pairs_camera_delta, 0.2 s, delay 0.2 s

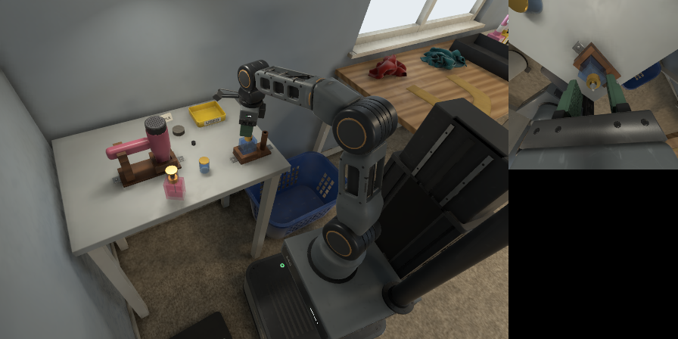R -25 -135 905, -14 64 76, 5 -76 65, 42. Base. Camera 721, 9 -65 -75

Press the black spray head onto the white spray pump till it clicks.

position x=-65 y=-14 z=+4 rotation rx=+3.0 ry=-5.3 rz=+13.0 grip=+4 | base forward=+0 left=+0 turn_left=+0.0
